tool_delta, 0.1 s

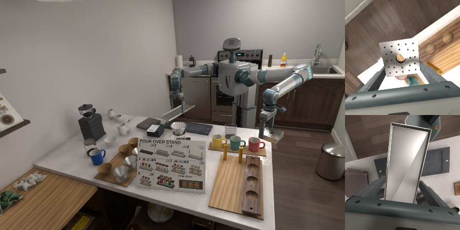R -24 739 1569, 0 100 0, 72 0 -69, 117. L 536 729 1088, 0 100 0, -75 0 -66, 108. Base. Camera 923, -4 45 89, 100 10 0

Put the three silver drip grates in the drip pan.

R515506516500500513490 L500500499500500500490 B500500500
